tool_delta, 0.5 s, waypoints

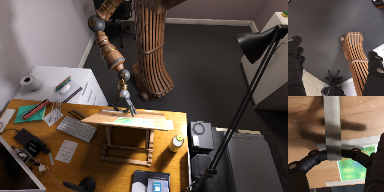R -167 845 398, -9 59 -80, 98 -7 -16, 13, tips 0 -18 129, 23 89 140, 0 13 130, -23 81 144. L 668 448 1033, 0 100 0, -78 0 -63, 126, tips 0 76 145, 23 -74 147, 0 -74 147, -23 -74 147. Camera 1752, -3 85 52, 100 3 0

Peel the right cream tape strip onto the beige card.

R473547437497502493487t500506497i500500500m500492496r500497501 L500500500500500500500
